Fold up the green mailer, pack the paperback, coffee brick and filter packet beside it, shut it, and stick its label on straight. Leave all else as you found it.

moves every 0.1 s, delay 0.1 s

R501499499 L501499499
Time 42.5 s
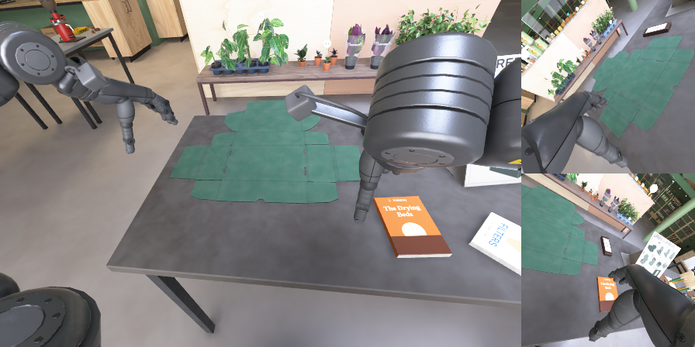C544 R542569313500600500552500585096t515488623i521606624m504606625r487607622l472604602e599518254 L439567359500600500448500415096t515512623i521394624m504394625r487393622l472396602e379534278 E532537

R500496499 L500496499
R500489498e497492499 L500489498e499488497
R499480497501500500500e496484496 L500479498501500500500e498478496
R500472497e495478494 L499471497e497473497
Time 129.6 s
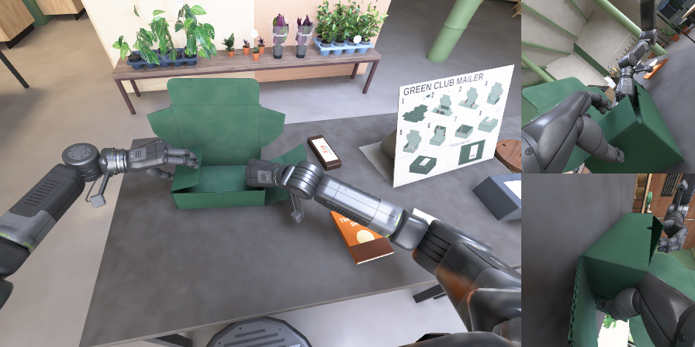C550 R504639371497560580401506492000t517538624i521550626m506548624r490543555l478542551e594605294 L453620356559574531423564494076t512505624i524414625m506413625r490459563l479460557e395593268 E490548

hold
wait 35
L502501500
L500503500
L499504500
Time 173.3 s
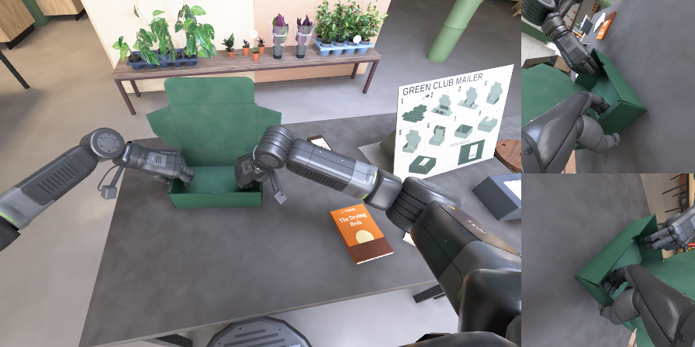C550 R504635360530583546407536497024t516531624i523572625m506568624r490540565l479539558e581593311 L444635358500595530400501495033t515477625i524430625m506429626r490461566l479461560e392581275 E490548

Rt501517494r500500497
Rt501519493m500490496l501501497
Rt501522491i499491498m500489496r500500497
Rt501524490m500488495l500500498
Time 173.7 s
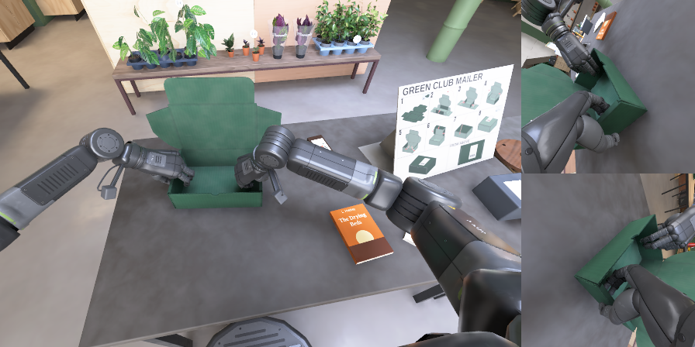C550 R504635360530583547406535497023t516531623i523571624m506567624r490540561l479539555e581593311 L444635358500595530400502495033t515477625i524430625m506429626r490460565l479461560e392581275 E490548

Rt501524491r500501497l500500498
R499500500t501525491i499489498m499486495
Rr500501498
Rr499501498l500501499
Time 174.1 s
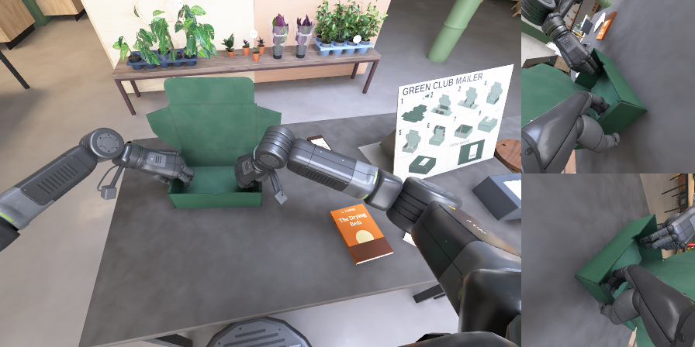C550 R504635360530583547406535497020t516532623i523570624m506566624r490541558l479540553e581593311 L444635358500595530400502495033t515477625i524430625m506429626r490460565l479461560e392581275 E490548

hold
hold
Rt502525490i500491498m500488496r500501499l500501499
hold
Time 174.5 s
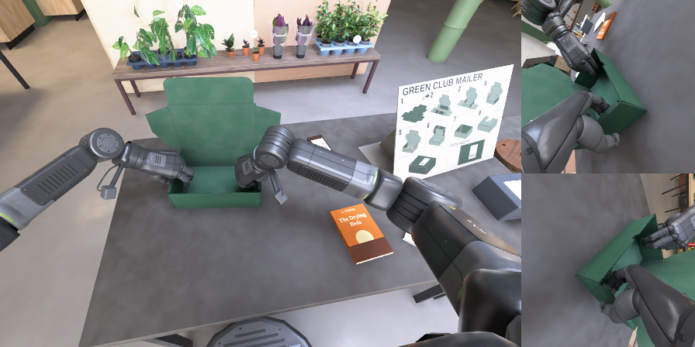C550 R504635360530583546407535497015t515535623i523567624m506564624r490542557l479541552e581593311 L444635358500595530400502495033t515477625i524430625m506429626r490460565l479461560e392581275 E490548

hold
hold
hold
Rr500501500
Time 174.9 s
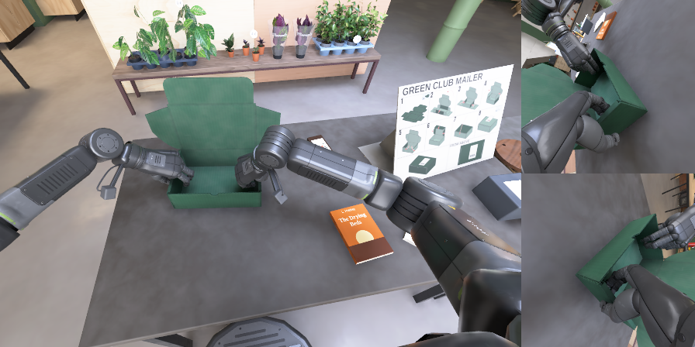C550 R504635360530583546407536497013t515536623i523565624m506562624r490542556l478541551e581593311 L444635358500595530400502495033t515477625i524430625m506429626r490460565l479461560e392581275 E490548

Lr500499505
hold
R498500500500500501500
R499499500499500507500
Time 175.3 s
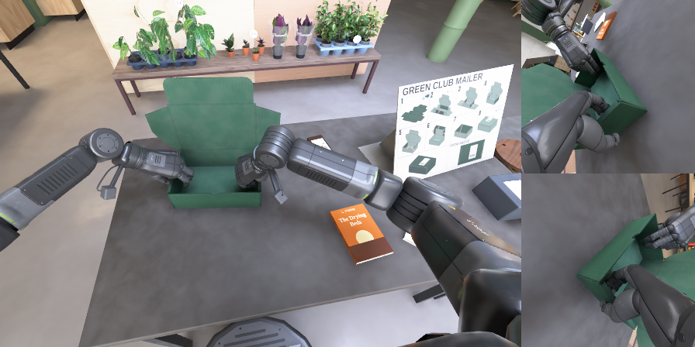C550 R504635360530583546407536497012t515536623i523565624m506562624r490543556l478541551e581593311 L444635358500595530400502495033t515477625i524430625m506429626r490460565l479461560e392581275 E490548

R501499500497500512500
R502499501496501516500t502525489i499492497m500488495
R502499501495501518500t502524490i499492498
R503499501494501518500i499492498m499487495
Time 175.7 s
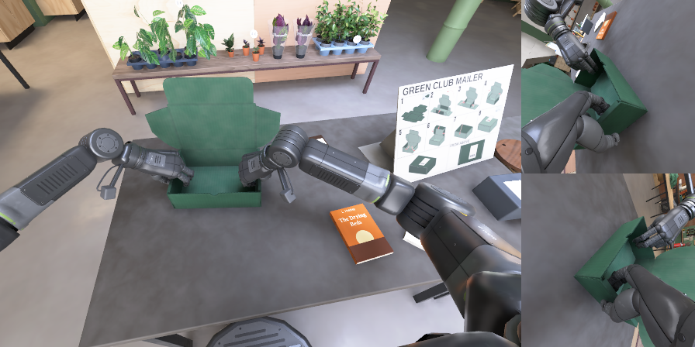C550 R504635360519588544403523496010t515538622i523564624m506562624r490543556l478541551e586594308 L444635358500595530400502495033t515477625i524430625m506429626r490460565l479461560e392581275 E490548

R503499501494500518500
R502498501494500517500m499488494
R501498501495500515500t503521491i499494498m500487494
R500498501497500509500m500486493
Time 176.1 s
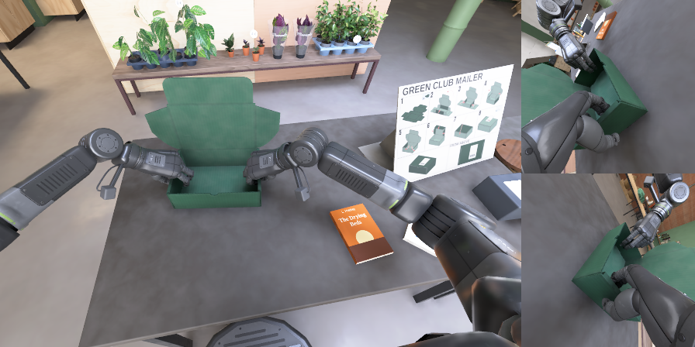C550 R505634360496593536400497496004t514541622i523561624m506560624r490543556l478541551e593596303 L443635358500595530400502495033t515477625i524430625m506429626r490460565l479461560e392581275 E490548

Lr499499506
Rt504519492
R498499500500500501500
hold
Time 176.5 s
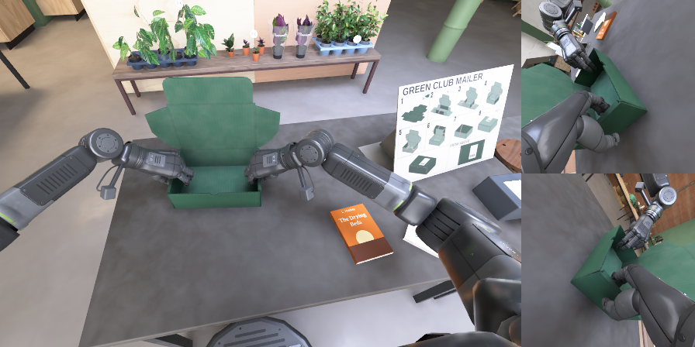C550 R505634360491594534400492496004t514542622i523561624m507560625r490543556l478541551e595597301 L444635358500595530400502495033t515477625i524430625m506429626r490460565l479461560e392581274 E490548

hold
R498501500499500499500
R498504500497500497500m499484492
R498508501496500496500 Lr500498507
R498512501496500496500
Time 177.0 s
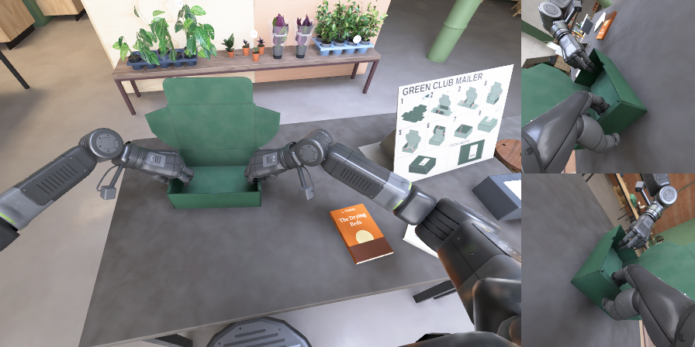C550 R505635360491594533400492496004t514542622i523561624m507560625r490543556l478541551e594597302 L443635358500595530400502495033t515477625i524430625m506429626r490460565l479461560e392581275 E490548

R498515500496500496500 Lr501499507
R498518500496500496500t504522490i499493498m498488495
R498519500
Lr500499505
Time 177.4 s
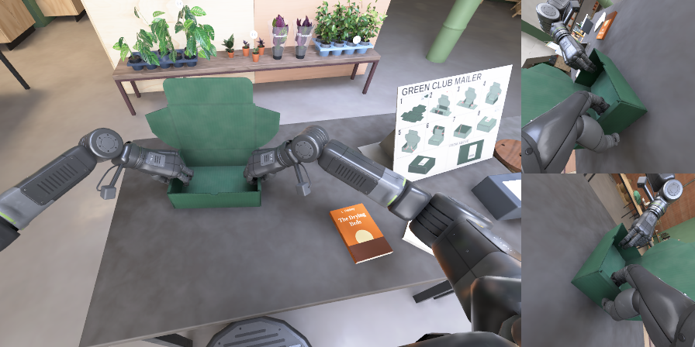C550 R505635361496595530400496497004t514541622i523560623m508559624r490543556l478541551e592596304 L443635358500595530400502494033t515477625i524430625m506429626r491460566l479461560e392581275 E490548

hold
hold
Lr499499505
hold
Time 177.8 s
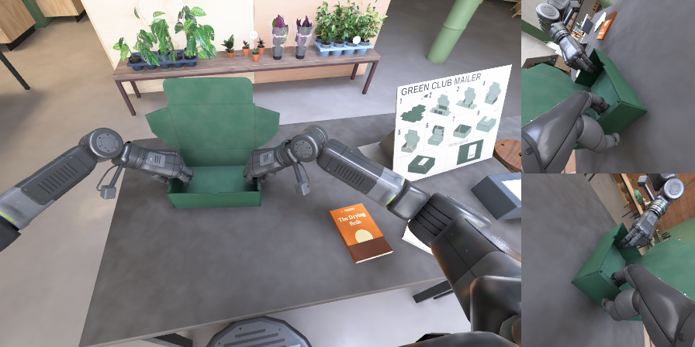C550 R505635361496595530400497497004t514541622i523560623m507559624r490543555l478541551e591596305 L443635359500595530400502494033t515477625i524430625m506429626r491460566l479461560e392581276 E490548

R499518500
Lr500499504
R499520500496500497500
R499521500495500496500
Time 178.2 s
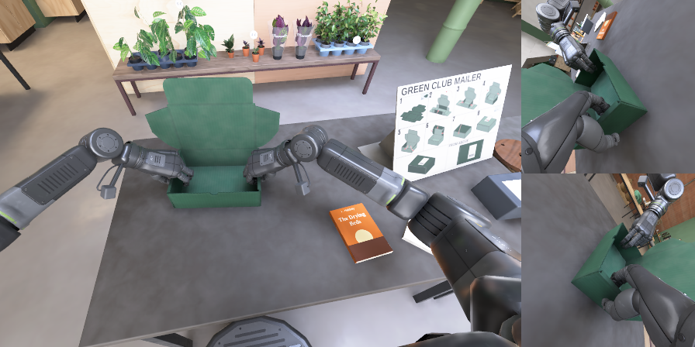C550 R505635361496595530400497497004t514541622i523560623m507559624r490543555l478541551e591596305 L443635359500595530400502494033t515477625i524430625m506429626r490460566l479461560e392581276 E490548

R498522500495500495500
R498522500495500496500 Lr499499504
hold
R499521500496500497500
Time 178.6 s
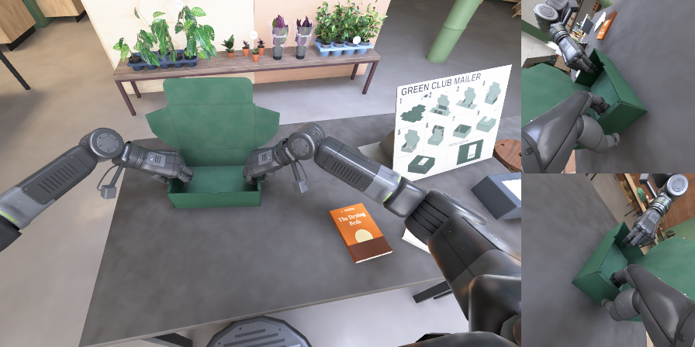C550 R504636361499596528400499497004t513540622i523559623m507559624r490543555l478541550e590596306 L443635359500596530400502494033t515477625i524430625m506429626r490460566l479461560e392581276 E490548

hold
hold
R499520500t503516494i500496499m499493497r500500501 L499510498496501499500t500495500i500504500m500505500r500500502
R499519500t501504499i500499500m500498500 L498510499495502497500t500494500i500505500m500506500r500500501
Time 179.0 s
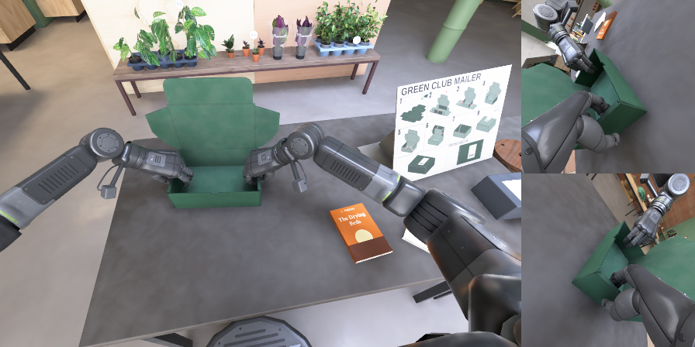C550 R504636361499596527400500497004t513540622i523559623m507558624r490543555l478541550e589595306 L443635359500596529400502495033t515477625i524430625m506429626r490460566l479461560e392581276 E490548

R498516500t500499500i500501500m500501500r500500501 L497509499496502496500t500494500i500505500
R499513500i500502500m500502500r500500501 L497509499497501497500t500494500i500506500m500506500
R499509499t500500499i500503500m500503500r500500501 L496508499t500495500i500505500m500506500
R500507499t500501499i500504500m500504500 L496509499498500499500t500495500i500506500m500506500
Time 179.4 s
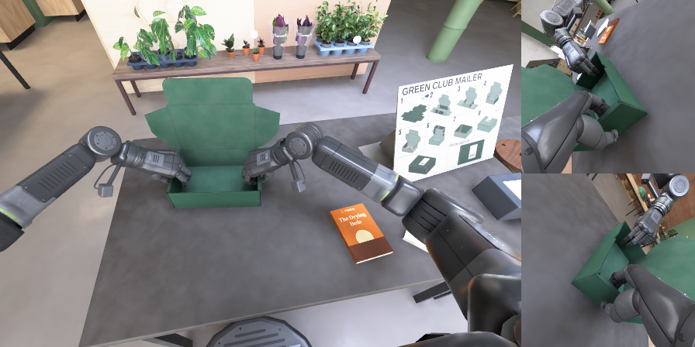C550 R504636361500596527400501497009t513535623i523560623m507559623r490543554l478541550e589595306 L444635358505596526400506497018t515470625i524437626m506437626r490459564l479461560e393582276 E490548

Rt501493500i500509501m500508501r500498503l500499501 Lt500500499i500506500m500506500
Rt502489500i501510501m500509501r500498507l500499503 L496510499499500500500i500506500m500506500
R500506500t502487501i501507502r500498508l501498506 L497513499498500503500i499506499m500506499
Rt501493501i501502501m500504501r499498513l500500505 L498517499498499504500i499506500m500506500
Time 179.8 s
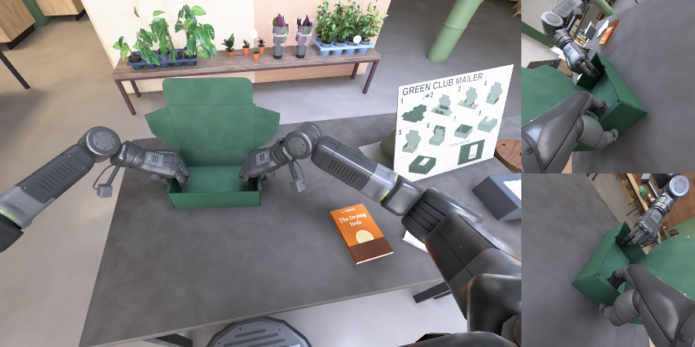C550 R504636360500597526400501497026t514527623i523569624m507568624r490542556l478540552e589595306 L444635358506596527400507497011t515470624i524444626m506444626r490459564l479461560e393582275 E490548

Ri500500501r499500511l501499503 L498520499497499505500t500496499i499502499m500502499r501501502
Rt500501500r499500510l500500502 L498521499496500506500t501484495i499506497m500506496r500500501l500500498
R501509501498500499500m499500500r500500510 L498521499494500506500t502474491i498510495m499510493r500499500
Rt500501500r500501510l500500502 L498521498494500505500t503471489i497511495m499511493r500499499l501500497
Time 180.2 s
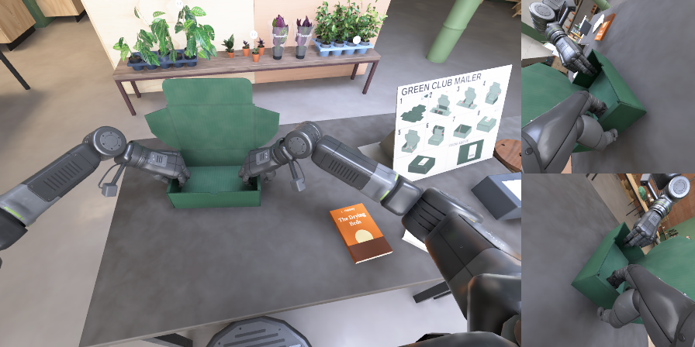C550 R503635361500596526400501497032t515523624i524570625m507570625r490540563l478539557e588595307 L444636359499596526400500497005t515468624i523448624m506448624r490459559l478461559e393581277 E490548

Rr500501511 L498520498494500504500m499511494r500500499
Rr500502510l501500502 L497520498494500502500r500500499l501499498
Rr500503510 Li499510495l501499498
L497519499l500500498
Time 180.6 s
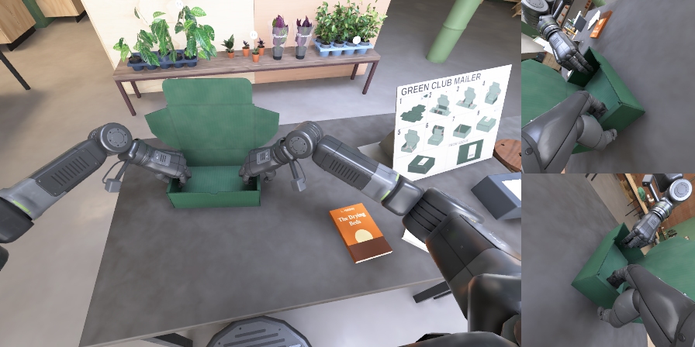C550 R504635361499596527400500497031t515524624i523570625m506570625r490539566l478539559e588595307 L444637359495597522400495497004t514468624i521449624m503450623r489457556l479460556e395580280 E490548

Ll500500498
hold
Rr499503508 Lt504471488l500499498
L496519498
Rr499503507 L496521498
L496523498497500500500l500499498
Rr500503507 L496524498
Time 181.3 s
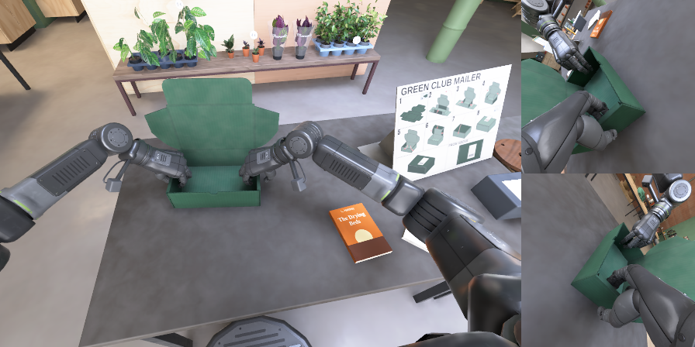C550 R504635361499596527400500497031t515524624i523570625m506570625r490539566l479539559e589595307 L444637359494597522400495497003t514469624i523450623m503450622r489457555l478459553e395580281 E490548

L495524498497500501500
L495524498
Rr500503506
hold
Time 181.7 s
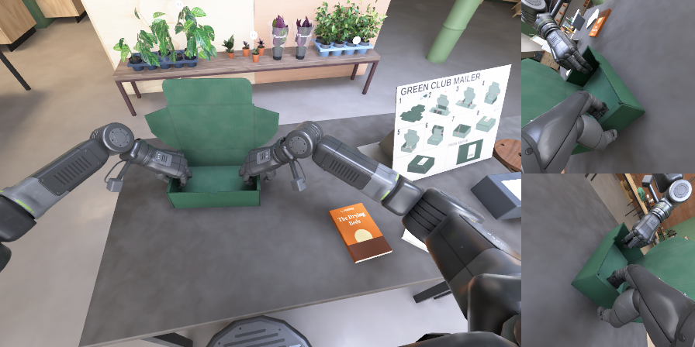C549 R503635361499596527400500497031t515524624i523570625m506570625r491541566l479539559e588595307 L444637359493597522400494497003t514469624i523451623m504451622r489457555l478458551e395580281 E490548

hold
Rr499502507 L495524498497499499500t503475492i498506498m502506498r500500501
Rr499501507 Lt503479493i499504498m502504498
L496524498497500498500t503481494i499503499m502503499
Lt502483495
L495523498497500497500t502484496i499501500m500502500
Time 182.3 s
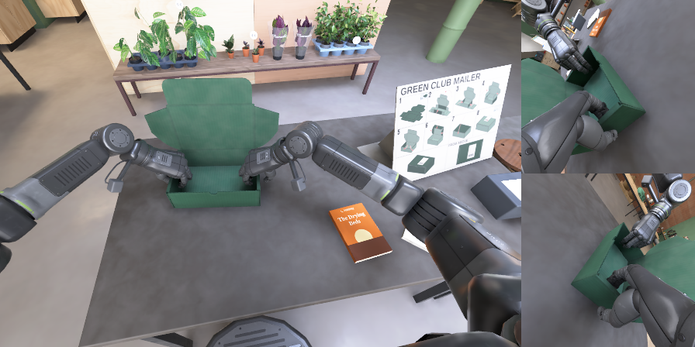C550 R503635361499596527400500497031t515524624i523570625m506570625r490540566l479539559e588595307 L444637359494597523400495497004t515470624i523451623m506451622r489457554l478459551e395580281 E490548

Lt502484496m500501500
Rr500501507 Lt502484496i500501500
Lt502485496
hold
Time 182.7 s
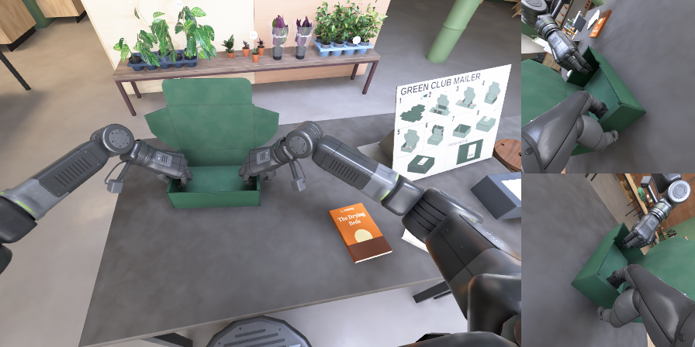C550 R503635361499596527400500497031t515524624i523570625m506570625r490540566l479539559e588595307 L444637359495597523400495497006t515472624i522451623m506451622r489457553l477458551e395581281 E490548

hold
Rr500500506 L495518497t501492498i499500500r500500501
L496514497496499499500t499500500i499500500m500501500
L497509497497499499500t500501500i500499500m500499500
L497503497499499498500t500501500i501498500m500498500r500500501
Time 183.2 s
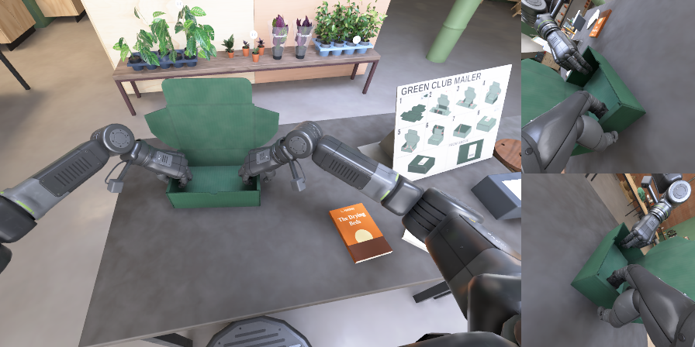C550 R503635361499596527400500497031t515524624i523570625m506570625r490539565l479539559e588595306 L444637359494597522400494497007t514473624i522451623m506451622r489457553l477458551e396581280 E490548

L496497497500500497500t501501500i501497500m500497500r500500501
L496493498501500497500t501502500i500496500m500496500e492496494
L497493500t501507499i501487501m500486501r500500503l501502502
Rr499502508 L499496501501499498500t500508500i502482501m500484501r501503505l501502503
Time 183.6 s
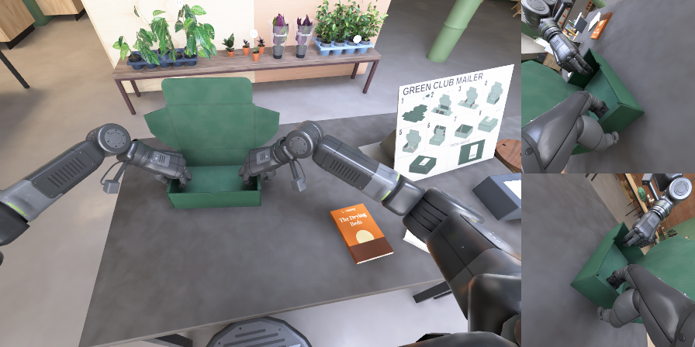C550 R504635360499596527400500497031t515524624i523570625m506570625r490539565l479539559e589595306 L444636357496597522400496497012t515474625i523447624m506448623r489457554l477458551e395580278 E490548

Lt500504500i501483501m500483502r501502506l501502505
Lt500499500i500491501m500491502r501502508
Lt500497500
Ll501500502
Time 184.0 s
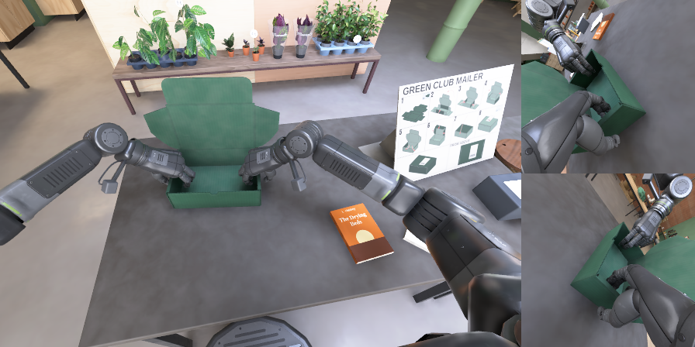C550 R504635360499596527400500497031t515524624i523570625m506570625r490539565l479539559e589595306 L444635357497597523400498496036t515480624i524429625m506430625r490460560l478461555e394579278 E490548

Rt500497500i500503500m500503500 Lt500502500i500498500m500497500r500500503
R501509500t500493500i500507500m500507500 Lt500505500i500494500m500494500r499500503l500500502
R501507500 Lr499500503l500500502
R501505500 L500501501r499500504
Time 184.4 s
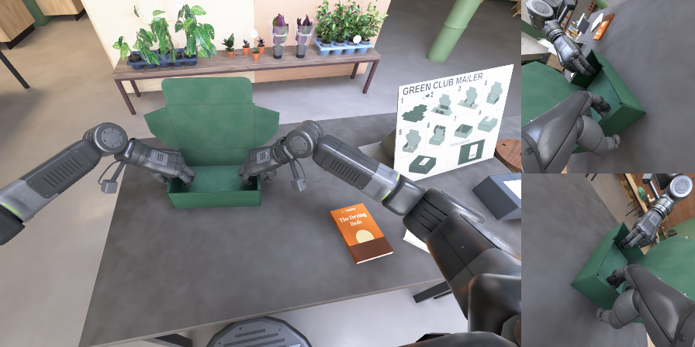C550 R504635360500596526400500497040t515520624i524574625m506574625r490539566l479539560e589595306 L444635357497597523400498496041t515481624i524425625m507425625r490460564l479461558e394579278 E490548

R501503500r500502507 Lt500502500
R500502500 Lr500499504
R500499500 L500500500
R500492500499499500500r500502504 L499493499501500499500
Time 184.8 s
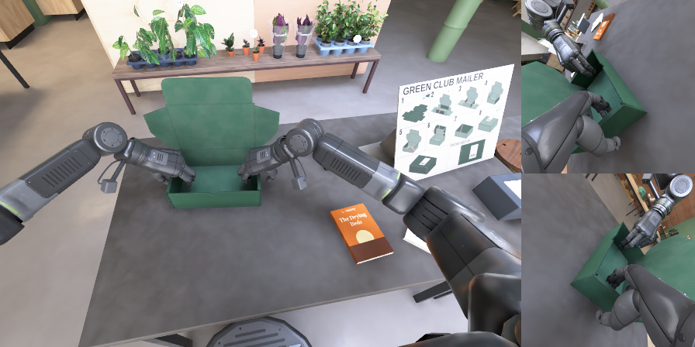C550 R504634360500597526400501497045t515517624i524577625m506577625r490540569l479539560e589595306 L444634357497597524400498496046t515484624i524423625m507423625r490460566l478461559e393579277 E490548

R501483499500499501500r500502503 L499484499
R500471499501499501500r501499499 L498472499501500499500
R499464498501500501500r500498496 L499464499r500500499
R498460499r500497495 L499460498r500500498
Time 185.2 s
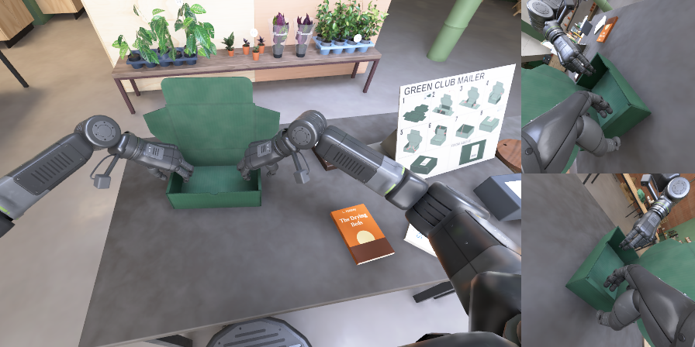C550 R504626359499597526400500496045t515517624i524577625m506577625r490541572l479539560e590593306 L444627356498597525400499496046t515484624i524423625m507423625r490459568l478461559e392577276 E490548

R500463498r500500495 L497462498500498499500
R512474495498497500500r500500498 L489471496497490495500
R526487492497495499500r500501499 L480482493493480491500e484493483
R535496489496494499500r500500499 L475489490491474489500e480494476
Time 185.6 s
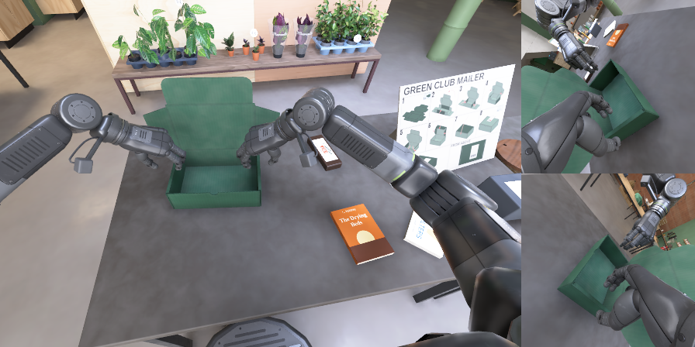C550 R506614358498597525400500494045t515517624i524577625m506577625r490540567l479539559e591587309 L441615356500597522401503488046t515484624i524423625m507423625r490459567l478461559e389572275 E490548

R537497488495493500500 L474490489491473489500
R538497488495493500500 L474490488491473489500
R537497489495493500500 L474490489491473488500
R537498489495494499500 L474490489491473488500
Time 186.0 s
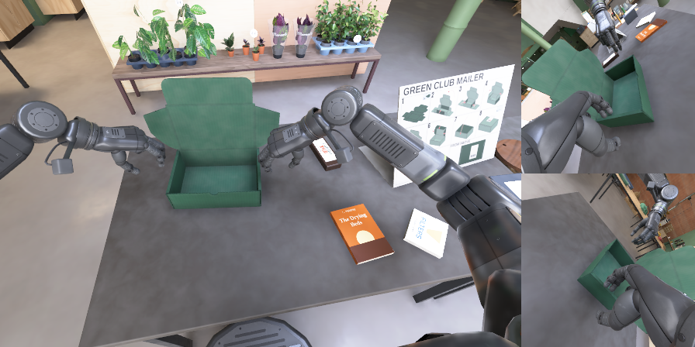C550 R520613354497598519401500485045t515517624i524577625m506577625r490540566l479539559e601585305 L431611351509599512413514452046t515484624i524423625m507423625r490459567l478461559e381570265 E490548

R537498488495494499500e523490487 L473491489491473489500
R536497488496494500500 L474490489491474489500
R537497488496493500500 L474490489491473489500
R537497489495493500500 L474490489491473488500
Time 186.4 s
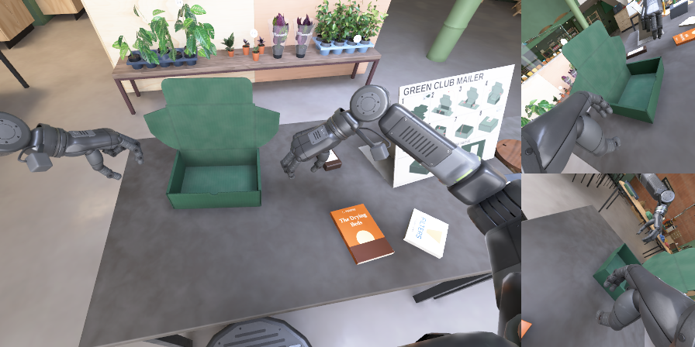C550 R533613350496599514403499478045t515517624i524577625m506577625r490540566l479539559e610582299 L422608348520598506435518426046t515484624i524423625m507423625r490459567l478461559e375568254 E490548

R537497489495493499500 L474490489491473488500
R536497489495493499500 L474490488491473489500
R536497489496494499500 L474490488491473489500
R537497489496494499500 L474490487491473489500
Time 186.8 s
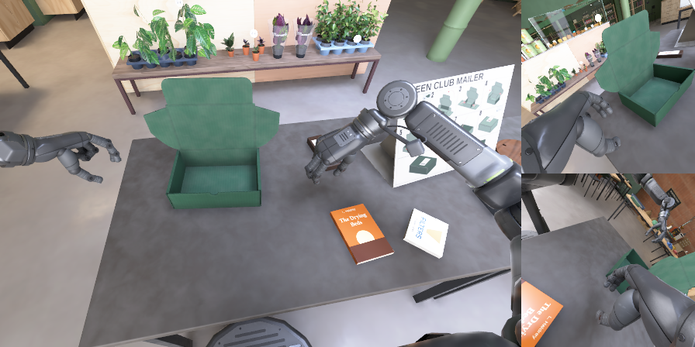C550 R549612345495600506405498467045t515517624i524577625m506577625r490540566l479539559e617579294 L411603343535594504473514405046t515484624i524423625m507423625r490459567l478461559e371564244 E490548

R537497488496493499500 L474490488492473488500
R537497488495493500500 L474490488491473488500
R534497489495494500500 L476491489492475489500
R523498493 L484494492494484493500
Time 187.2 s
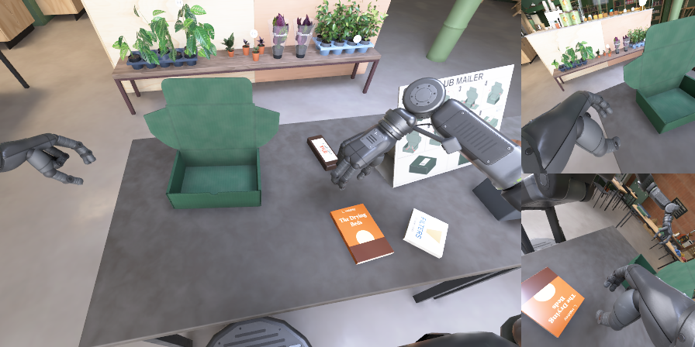C550 R563611341495600500409496459045t515517624i524577625m506577625r490540566l479539559e623575289 L401600339547588509511504401046t515484624i524423625m507423625r490459567l478461559e368559234 E490548

hold
L499500499499499500500
hold
L500499500500500500500
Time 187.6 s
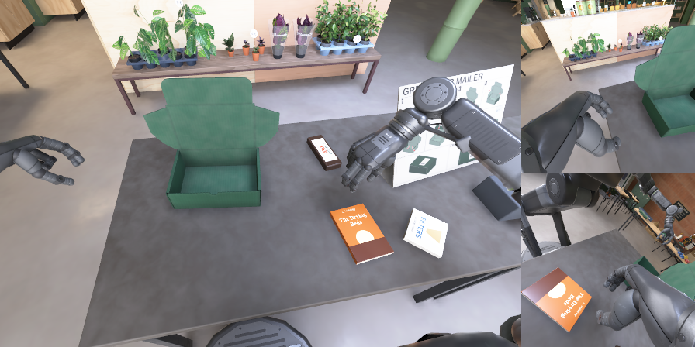C550 R567610339496600498410495458045t515517624i524577625m506577625r490540566l479539559e624574288 L398599338550586510521500402046t515484624i524423625m507423625r490459567l478461559e368558231 E490548

hold
hold
R500498498
hold
hold
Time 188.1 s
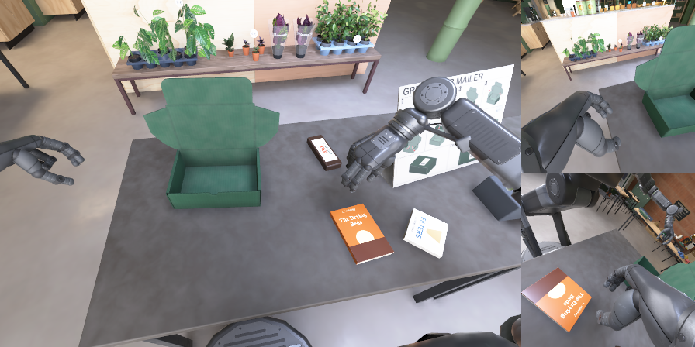C550 R567610339496600498409495458045t515517624i524577625m506577625r490540566l479539559e624574288 L398599337550586510521499402046t515484624i524423625m507423625r490459567l478461559e368558231 E490548

hold
B500501499
B498506489
B496516472
B494526454
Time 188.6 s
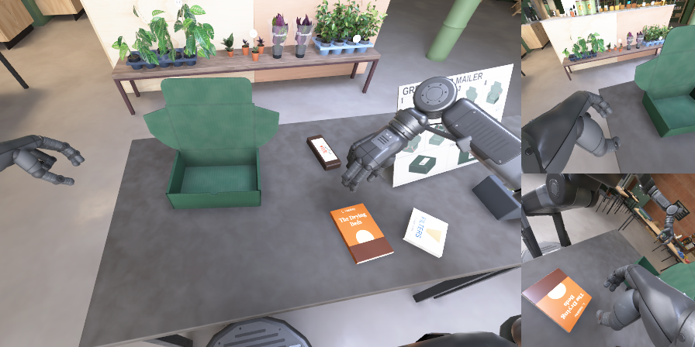C550 R567610339496600498409495458045t515517624i524577625m506577625r490540566l479539559e624574287 L398599337550586510521499402046t515484624i524423625m507423625r490459567l478461559e367558230 E490548

B494531447
B494529451
B495521466
B498509484
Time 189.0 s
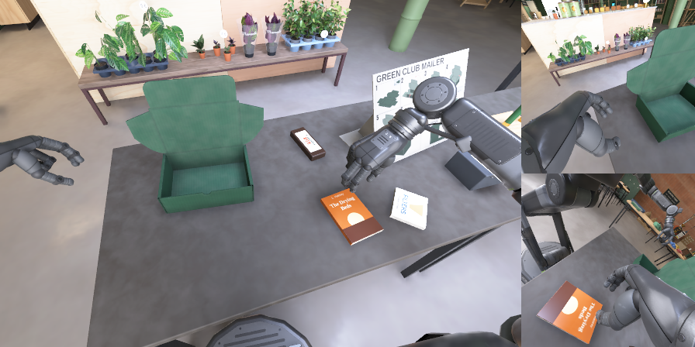C550 R567610339496600498409496458045t515517624i524577625m506577625r490540566l479539559e624574285 L398599338550586510521500402046t515484624i524423625m507423625r490459567l478461559e366558233 E490548

hold
hold
R502501501
L498500499
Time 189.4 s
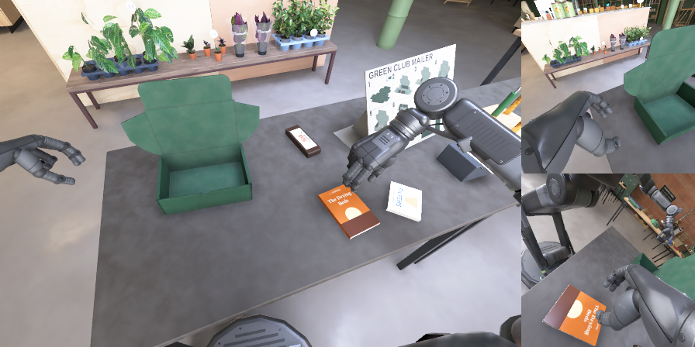C550 R568610339496600498409495458045t515517624i524577625m506577625r490540566l479539559e625574287 L399599338550586510521500402046t515484624i524423625m507423625r490459567l478461559e369558231 E490548

hold
hold
hold
hold
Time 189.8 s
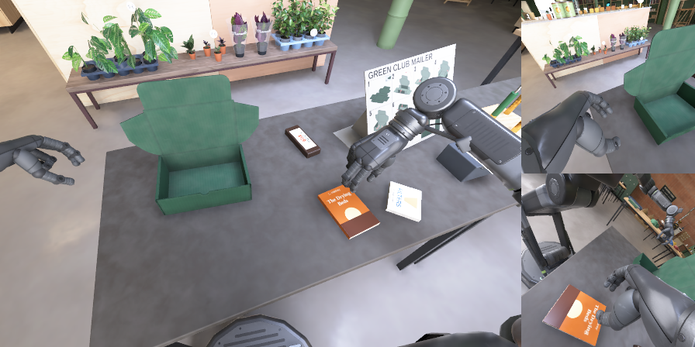C550 R567610339496600498409496458045t515517624i524577625m506577625r490540566l479539559e625574288 L398599338550586510521500402046t515484624i524423625m507423625r490459567l478461559e368558231 E490548

hold
hold
Ri500501500
Rt500492501i500510499m500505500r500500502
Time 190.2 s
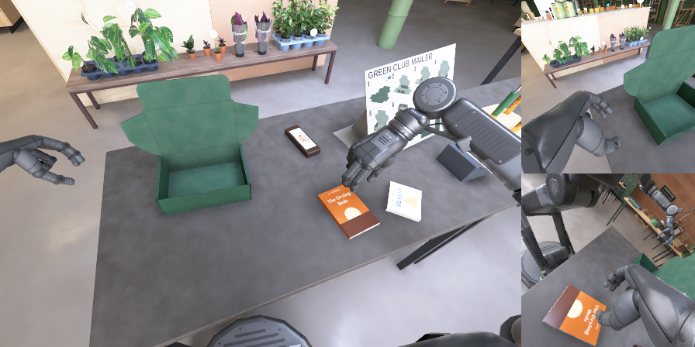C550 R567610339496600498409495458045t515517624i524577625m506577625r490540566l479539559e624574287 L398599338550586510521499402046t515484624i524423625m507423625r490459567l478461559e368558231 E490548

Rt500476499i500528495m500515499r499501514l501497506
Rt500459492i498540489m499535494r496527543l499507531
Rt499458485i497538486m498542487r494568544l494543545
Rm498537484r497583524l488581523
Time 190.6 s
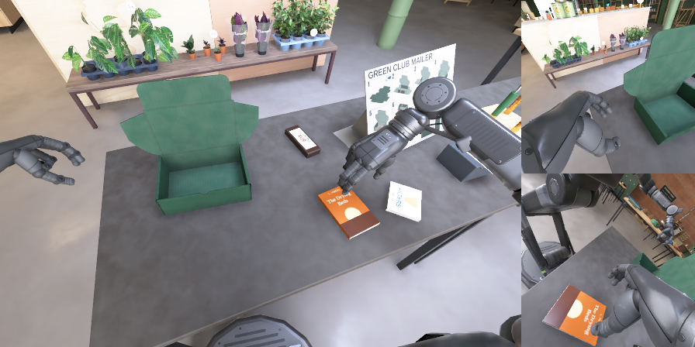C550 R567610339496600498409495458096t515487622i523610619m506601623r488549596l479538579e624574287 L398599338550586510521499402046t515484624i524423625m507423625r490459567l478461559e368558231 E490548

Rt499485488i499514491r500562500l489577496
Rt501494494m500510494r503527492l495544482
Rt501497496m500503498r502513493l502512490
R500503500t501503503i500496504m500497503r501502501l504496504
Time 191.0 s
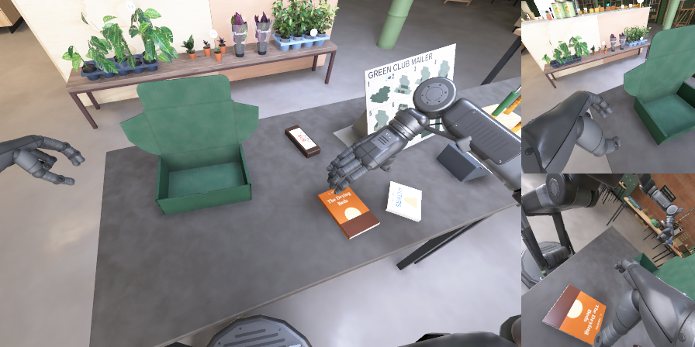C550 R567610339496600498409495458096t514465608i521629608m504630609r487624608l468621589e624574287 L398599338550586510521500402046t515484624i524423625m507423625r490459567l478461559e368558231 E490548

R501520500t501512509i500489509m500490508r500494507l503491508
R501537499t500512510i500487510m500488510r500489509l502495505
R501547499t500511507i500493505m500488509r500489508l501496504
R500544499i500494504m500495504r500494504
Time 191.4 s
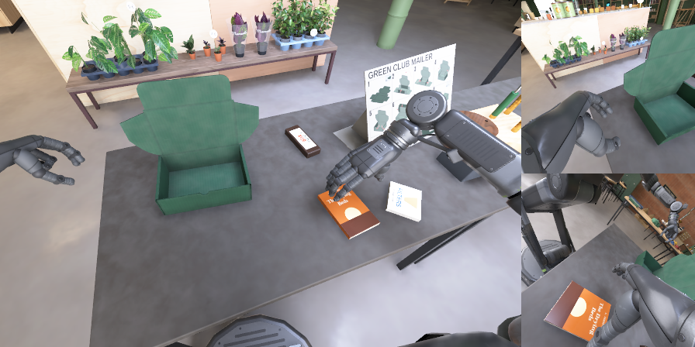C550 R567620339496600498409495458096t515475616i521618617m504620617r488619614l472614595e624576287 L398599338550586510521500402046t515484624i524423625m507423625r490459567l478461559e368558231 E490548

R500527500t500502502i500499501m500499500
R500510499t500499499i500494503m500498500
R500500500t500495496i500498501m500498501
Rt500499499
